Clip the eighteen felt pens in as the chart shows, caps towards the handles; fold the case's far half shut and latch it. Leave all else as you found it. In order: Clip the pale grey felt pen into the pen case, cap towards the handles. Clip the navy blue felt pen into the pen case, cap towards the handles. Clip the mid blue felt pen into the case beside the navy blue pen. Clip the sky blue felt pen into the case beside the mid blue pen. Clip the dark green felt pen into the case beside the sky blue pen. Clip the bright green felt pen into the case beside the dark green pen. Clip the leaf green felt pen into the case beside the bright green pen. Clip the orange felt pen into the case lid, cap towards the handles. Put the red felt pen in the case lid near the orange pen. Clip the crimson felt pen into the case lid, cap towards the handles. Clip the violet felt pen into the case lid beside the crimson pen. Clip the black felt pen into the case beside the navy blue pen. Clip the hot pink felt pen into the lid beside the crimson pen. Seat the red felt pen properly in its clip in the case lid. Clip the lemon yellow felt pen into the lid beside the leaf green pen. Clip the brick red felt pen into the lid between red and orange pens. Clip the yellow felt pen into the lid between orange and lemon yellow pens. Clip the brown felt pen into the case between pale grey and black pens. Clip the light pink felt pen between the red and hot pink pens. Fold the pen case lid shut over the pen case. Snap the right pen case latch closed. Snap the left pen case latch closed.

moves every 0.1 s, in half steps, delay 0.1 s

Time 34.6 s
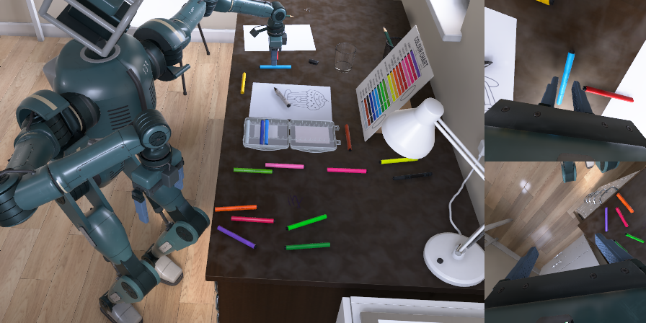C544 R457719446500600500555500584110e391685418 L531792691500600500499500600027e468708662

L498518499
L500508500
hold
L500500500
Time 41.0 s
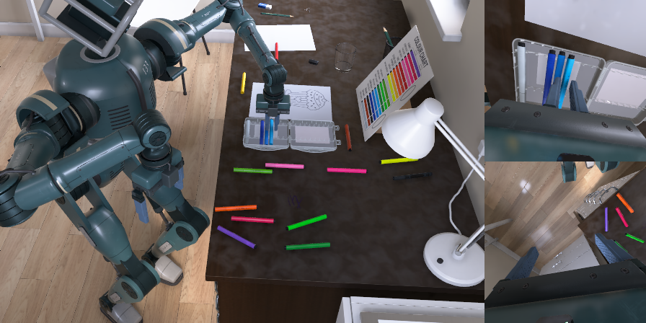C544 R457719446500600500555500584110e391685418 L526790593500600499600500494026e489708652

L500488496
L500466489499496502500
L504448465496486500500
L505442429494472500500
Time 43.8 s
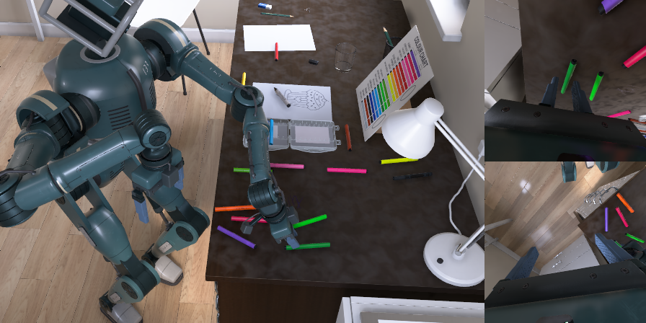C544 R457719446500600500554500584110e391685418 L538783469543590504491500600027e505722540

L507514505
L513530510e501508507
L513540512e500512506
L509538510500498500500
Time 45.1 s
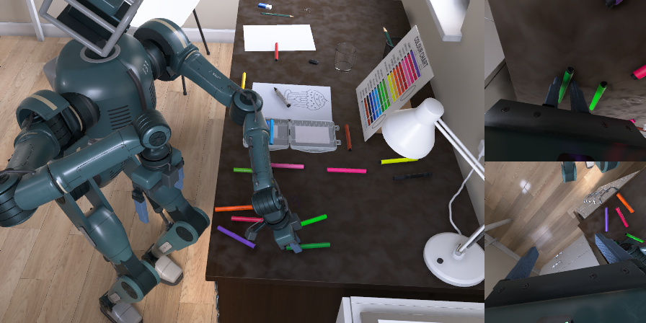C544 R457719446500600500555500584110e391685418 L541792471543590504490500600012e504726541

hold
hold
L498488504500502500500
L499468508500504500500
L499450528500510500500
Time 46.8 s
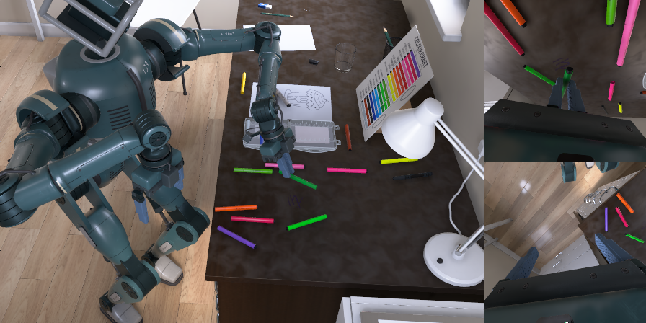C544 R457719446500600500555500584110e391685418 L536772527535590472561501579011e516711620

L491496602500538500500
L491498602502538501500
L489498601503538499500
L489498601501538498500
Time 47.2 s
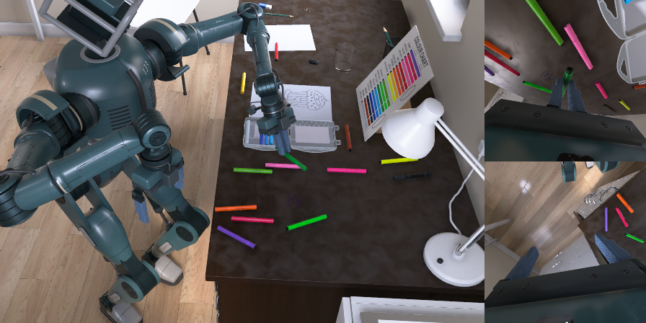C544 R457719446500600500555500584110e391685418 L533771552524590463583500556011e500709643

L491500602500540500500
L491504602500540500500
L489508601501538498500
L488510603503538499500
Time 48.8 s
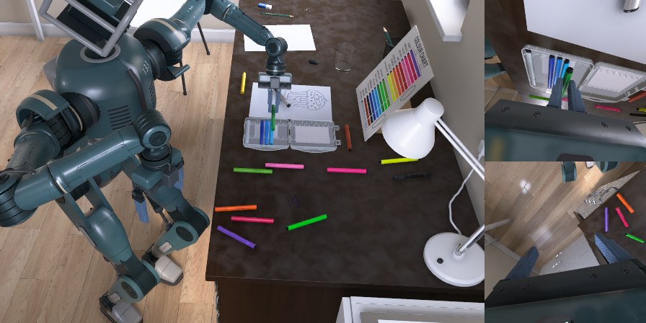C544 R457719446500600500555500584110e391685418 L527780600497590456600500494011e469706662

L496538472498500499500
L497536481
L497528490
L499522497
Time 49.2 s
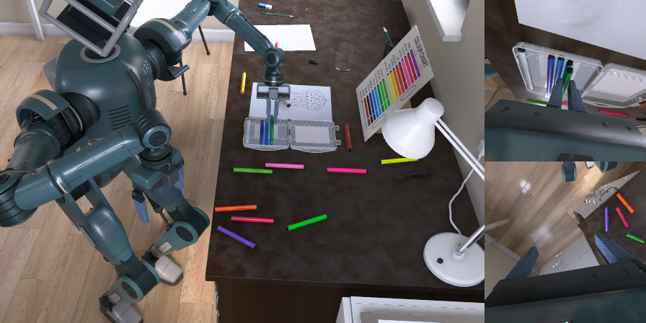C544 R457719446500600500555500584110e391685418 L526787596497589455600500494011e473706660

L500518500
L500516500
hold
hold
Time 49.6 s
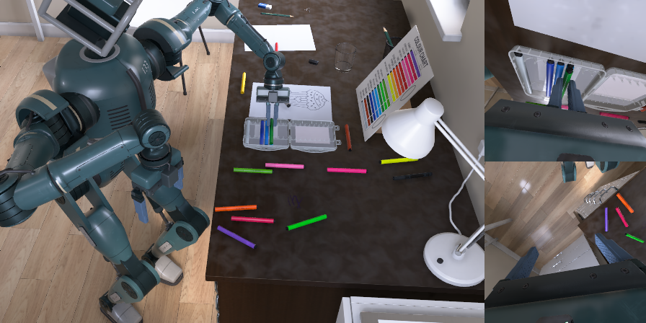C544 R457719446500600500554500584110e391685418 L526789596498589455600500494011e474706660

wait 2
L500502500
L500494500
L504488502
L508484501
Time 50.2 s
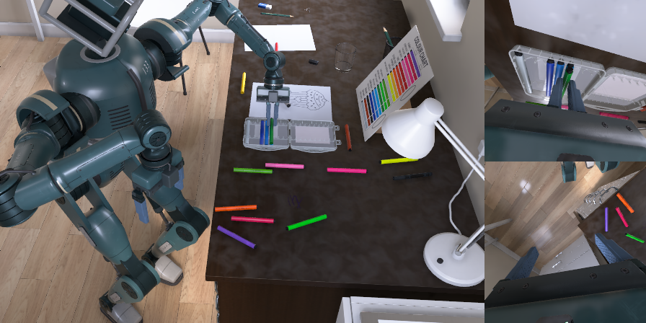C544 R457719446500600500555500584110e391685418 L527788596497589455600500494011e473706660

L516488498
L520496498
L516504498
L509510499
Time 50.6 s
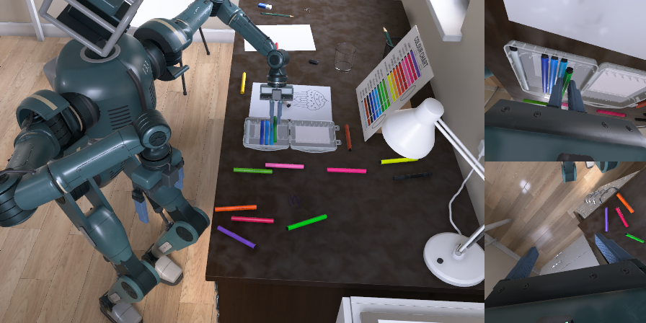C544 R457719446500600500555500584110e391685418 L530787595497589455600500494011e476706659

L502510501
L502508501
hold
hold
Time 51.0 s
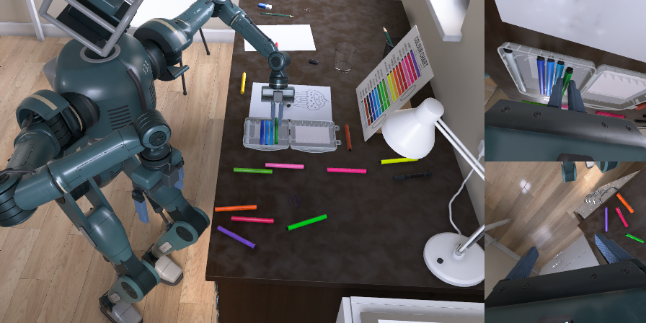C544 R457719446500600500555500584110e391685418 L531788595497589455600500494011e477706659

hold
L500500500500500500515
hold
hold
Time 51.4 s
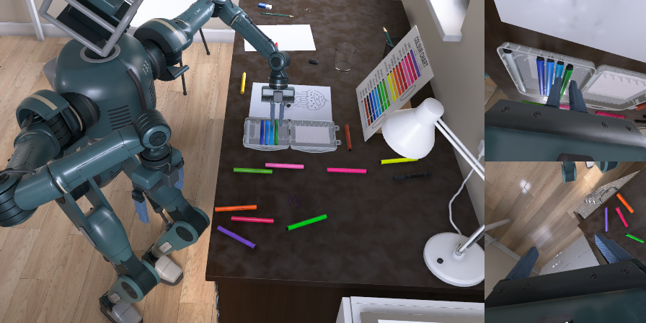C544 R457719446500600500555500584110e391685418 L531788595497589455600500494025e477706659

hold
L500488496
L502466490502496501500
L508450469504482500500
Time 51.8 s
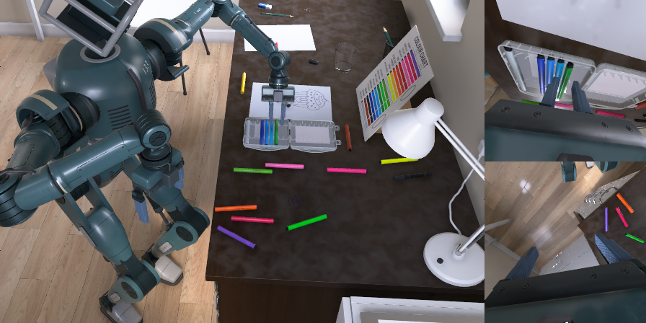C544 R457719446500600500555500584110e391685418 L531784594499590456600500497026e476706659

L515444437506466500500
L519452411510452502500
L522468399512444503500
L522480392511440505500
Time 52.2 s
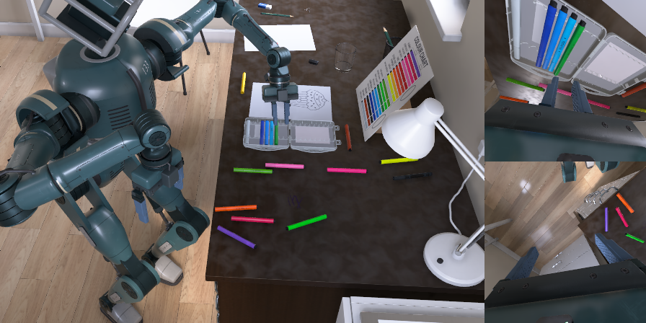C544 R457719446500600500555500584110e391685418 L534775578510593464596500527026e484707655

L522488392510438506500
L521492390511438509500e605510411
L521494390511438509500e603504395
L519498391509438510500e593500383
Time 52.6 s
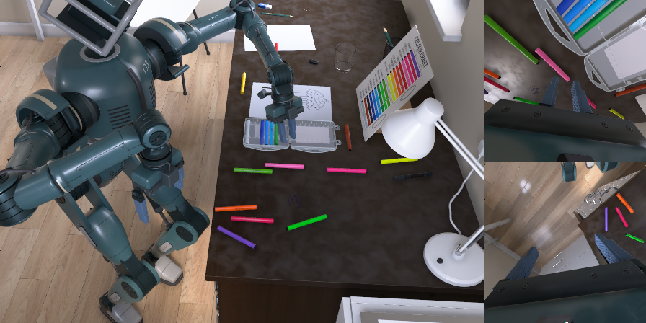C544 R457719446500600500555500584110e391685418 L540773552518596481572500570026e506709636

L518502393509438510500
L516502392508438512500
L514504391505438513500
L515508389504438512500
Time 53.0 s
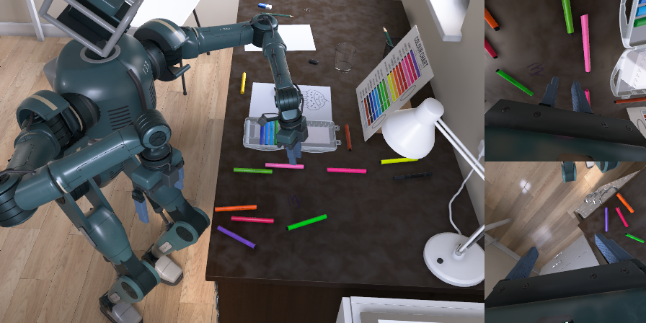C544 R457719446500600500555500584110e391685418 L543774532516599493538500592026e520710609

L515510389503440514500
L512514391501440513500
L514518391499440513500e496514371
L514520396497444512500e486514375
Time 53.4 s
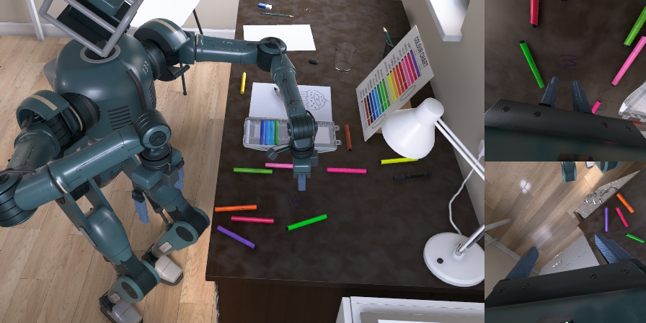C544 R457719446500600500555500584110e391685418 L546776508507600500494500600026e522713580

L513524410498452510500e477514393
L509526430497462507500e475522412
L506526453498474506500e477520439
L505520476497486501500
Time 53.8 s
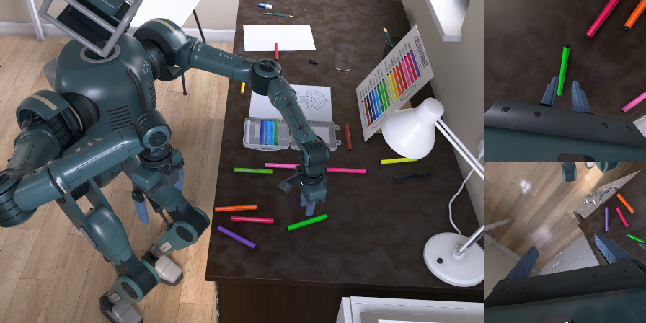C544 R457719446500600500555500584110e391685418 L548782492499600500464499593026e517717560

L504512491
hold
L500500500
hold
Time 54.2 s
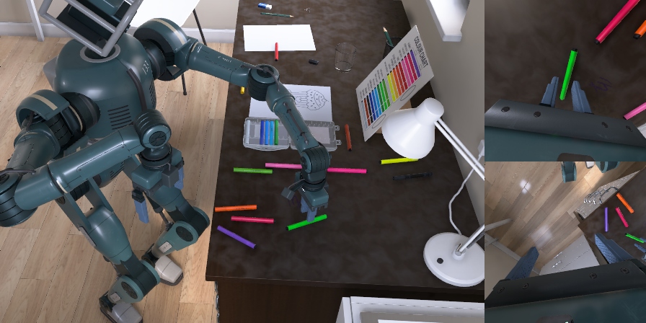C544 R457719446500600500554500584110e391685418 L548783492500600500463500593026e516717559

L497508501500500500500
L491524501
L488538504
L488544504
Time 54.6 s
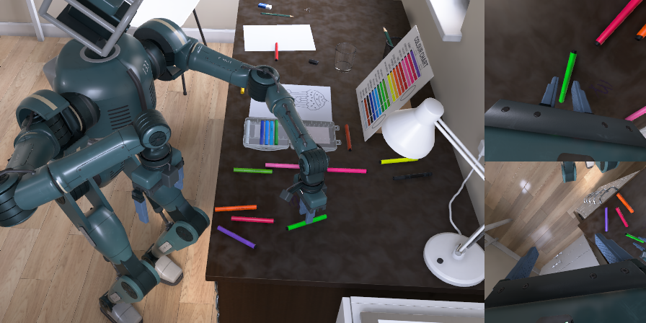C544 R457719446500600500555500584110e391685418 L547787492500600500463500593026e516720559

L492536503
L496524500
L500512500
hold
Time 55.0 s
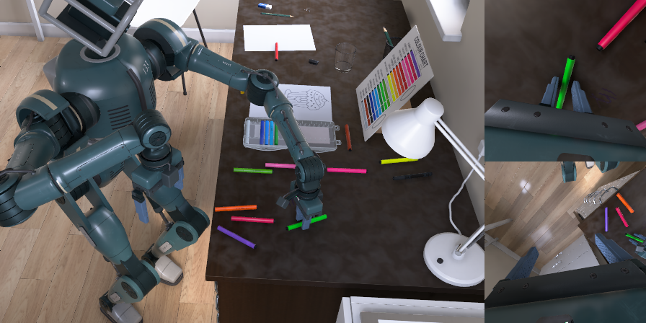C544 R457719446500600500555500584110e391685418 L546793492500600500463500593026e516723559

hold
hold
L500500500500500500480
hold
hold
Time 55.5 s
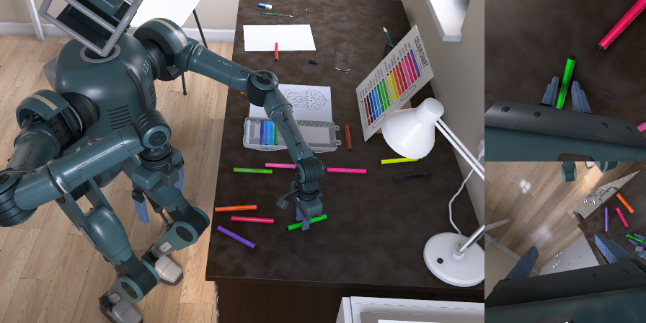C544 R457719446500600500555500584110e391685418 L546793492500600500463500593017e516723559

hold
hold
hold
L498486504
L499464508500504500500
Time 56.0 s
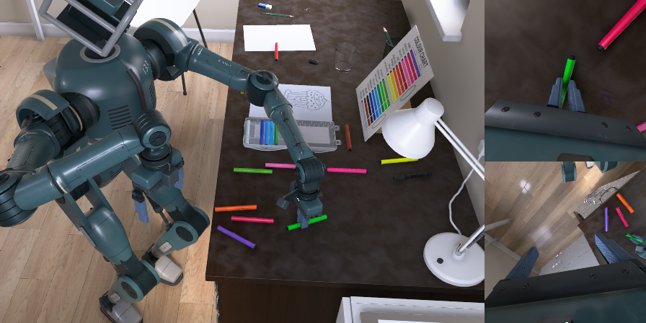C544 R457719446500600500555500584110e391685418 L545792492500600500463500593011e516722560

L496444531500518500500
L491436565500538500500e531462582
L487444594499554502500e530462612
L485458611499562502500e521470623
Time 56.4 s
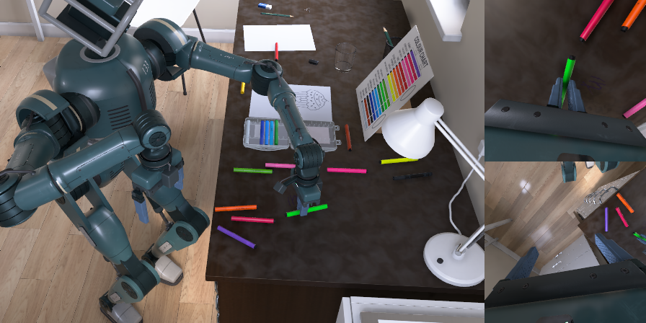C544 R457719446500600500555500584110e391685418 L544781502501600499482501598011e522715576

L483472616502566501500e508478622
L482478618502568501500
L482482618502570501500
L481486620502570501500
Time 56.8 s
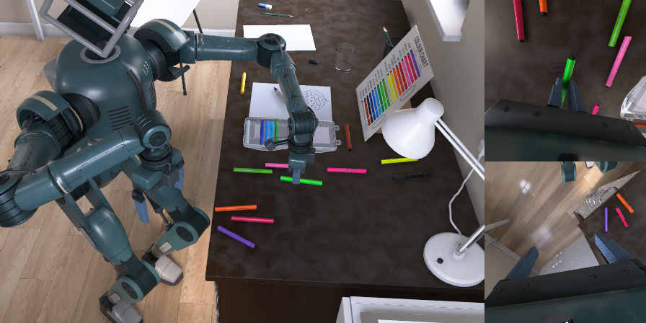C544 R457719446500600500554500584110e391686418 L541775526500600499530501595011e522711602

L481490620502570501500
L481492620500568500500
L483496621500568500500
L483500621500570500500
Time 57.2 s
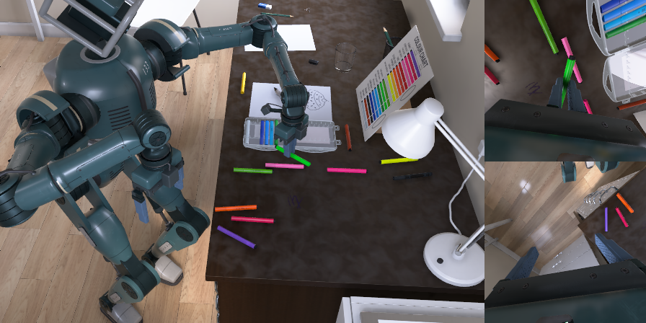C544 R457719446500600500555500584110e391686418 L536773552501600499573500569011e513710626

L483502621502570501500
L481506620502570501500
L482512614502564501500
L484516602500558500500
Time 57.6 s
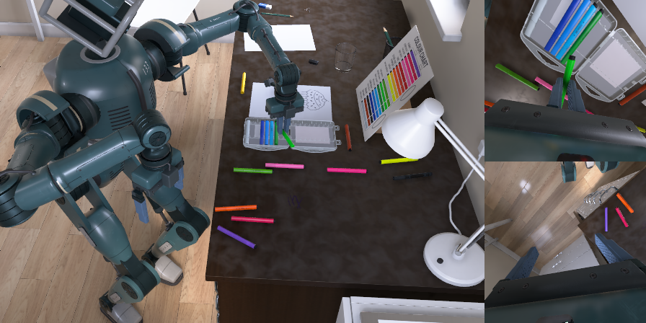C544 R457719446500600500555500584110e391686418 L533774577500600499597500525011e497709646

L488518577500546500500
L492522551500530500500
L497520529501518498500
hold
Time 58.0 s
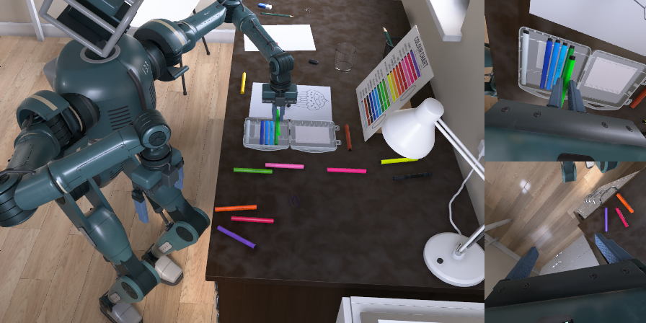C544 R457719446500600500555500584110e391686418 L530778591500600498600500496011e488708652

L499502502502502501500
hold
hold
L500518500
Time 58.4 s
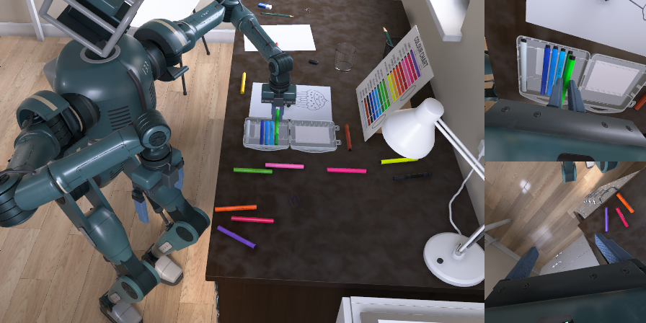C544 R457719446500600500555500584110e391686418 L530779592500600499600500494011e488708652

L499534502500498500500
L499540502
L499536502
L500528500501500498500
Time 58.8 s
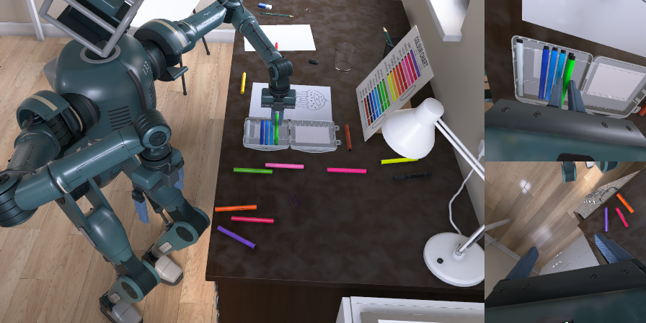C544 R457719446500600500555500584110e391686418 L530786592499600499600501495011e490708651

L500522500
L500518500
L500516500
hold
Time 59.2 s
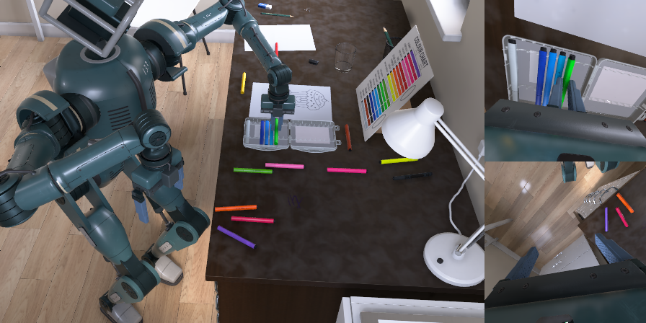C544 R457719446500600500554500584110e391686418 L530790592500600500600500495011e491709651

hold
hold
L502504501
L502496501
L504488500
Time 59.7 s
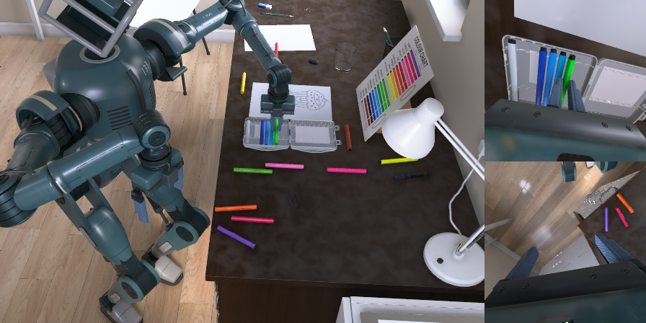C544 R457719446500600500555500584110e391686418 L530790592500600500600500495011e491709651

L507484499
L515490500
L522498500
L518506499
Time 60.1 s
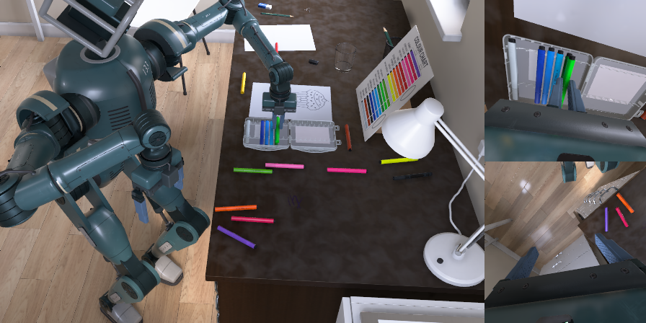C544 R457719446500600500555500584110e391686418 L533787592500600500600500495011e492709650

L509512499
L502512501
L500508500
hold
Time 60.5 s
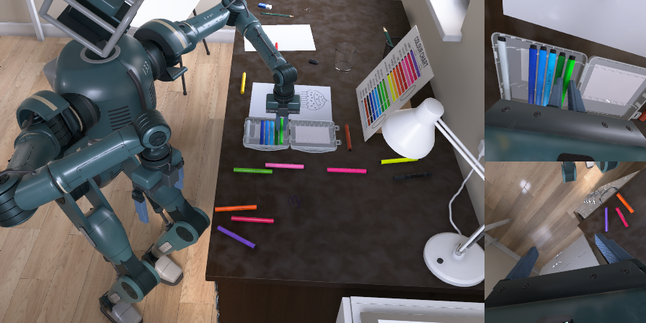C544 R457719446500600500555500584110e391686418 L534789592500600500600500494011e493709649

hold
hold
L500500500500500500515
hold
hold
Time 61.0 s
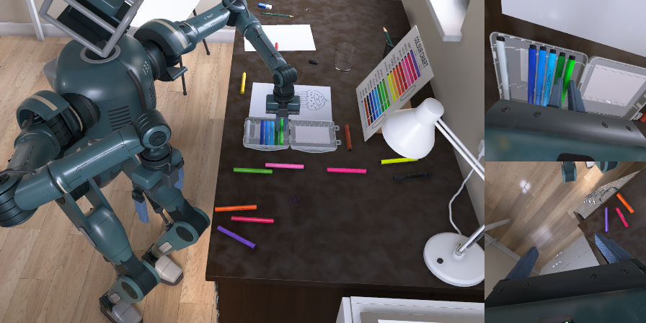C544 R457719446500600500555500584110e391686418 L535790592500600500600500495023e493709649

hold
L498486499500498500500
L498464495500494500500
L489448478500480500500
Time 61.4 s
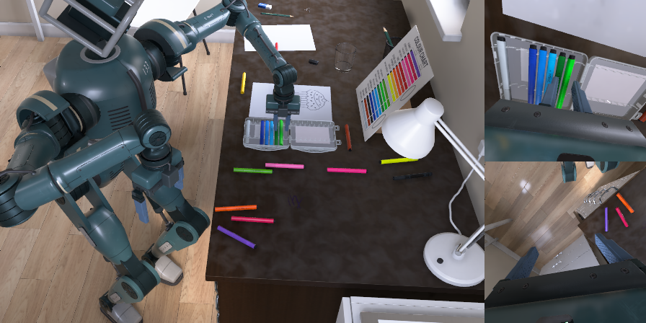C544 R457719446500600500555500584110e391686418 L534788592500600500600500496026e492709650

L478446452500458500500
L469456433499440502500
L465476427499432502500e537500472
L463490427500430500500e541498467
